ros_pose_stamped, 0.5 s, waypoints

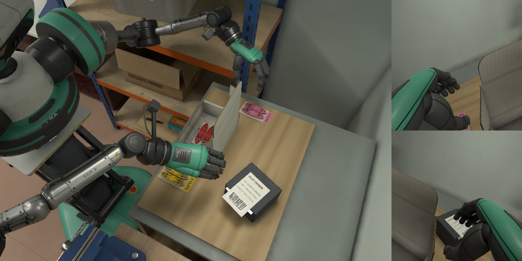R 538 132 184, 18 45 -88, 94 20 29, 54, tips 15 13 124, 21 81 125, 4 81 125, -12 81 122, -28 84 109. L 519 421 185, 28 -34 -90, -96 -3 -28, 54, tips 15 -12 125, 21 -82 125, 4 -81 125, -13 -81 122, -27 -83 109. Base. Camera 721 -195 888, -30 46 -83, 85 52 -3
right_pose: {position: {x: 0.5379, y: 0.1317, z: 0.1845}, orientation: {x: -0.585, y: -0.772, z: -0.239, w: 0.066}}
right_gripper: {position: 0.0537}
right_thumb: {thumb_x: 0.0154, thumb_y: 0.0126, thumb_z: 0.1241}
right_index: {index_x: 0.0212, index_y: 0.0814, index_z: 0.1254}
right_middle: {middle_x: 0.0040, middle_y: 0.0813, middle_z: 0.1253}
right_ring: {ring_x: -0.0124, ring_y: 0.0814, ring_z: 0.1220}
right_little: {little_x: -0.0279, little_y: 0.0839, little_z: 0.1095}
left_pose: {position: {x: 0.5188, y: 0.4214, z: 0.1848}, orientation: {x: 0.683, y: -0.695, z: 0.223, w: 0.020}}
left_gripper: {position: 0.0543}
left_thumb: {thumb_x: 0.0151, thumb_y: -0.0120, thumb_z: 0.1245}
left_index: {index_x: 0.0207, index_y: -0.0818, index_z: 0.1255}
left_middle: {middle_x: 0.0044, middle_y: -0.0808, middle_z: 0.1254}
left_ring: {ring_x: -0.0128, ring_y: -0.0813, ring_z: 0.1218}
left_little: {little_x: -0.0271, little_y: -0.0835, little_z: 0.1091}
base: {forward: 0.0000, left: 0.0000, turn_left: 0.000}

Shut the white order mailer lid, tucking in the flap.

right_pose: {position: {x: 0.5423, y: 0.1318, z: 0.1843}, orientation: {x: -0.586, y: -0.770, z: -0.241, w: 0.067}}
right_thumb: {thumb_x: 0.0153, thumb_y: 0.0125, thumb_z: 0.1241}
right_index: {index_x: 0.0211, index_y: 0.0819, index_z: 0.1258}
right_middle: {middle_x: 0.0040, middle_y: 0.0813, middle_z: 0.1251}
right_ring: {ring_x: -0.0124, ring_y: 0.0816, ring_z: 0.1220}
right_little: {little_x: -0.0279, little_y: 0.0832, little_z: 0.1094}
left_pose: {position: {x: 0.5230, y: 0.4207, z: 0.1844}, orientation: {x: 0.685, y: -0.693, z: 0.224, w: 0.018}}
left_gripper: {position: 0.0545}
left_thumb: {thumb_x: 0.0156, thumb_y: -0.0119, thumb_z: 0.1244}
left_index: {index_x: 0.0208, index_y: -0.0816, index_z: 0.1256}
left_middle: {middle_x: 0.0045, middle_y: -0.0807, middle_z: 0.1254}
left_ring: {ring_x: -0.0128, ring_y: -0.0815, ring_z: 0.1218}
left_little: {little_x: -0.0276, little_y: -0.0839, little_z: 0.1094}
base: {forward: 0.0002, left: 0.0000, turn_left: 0.000}
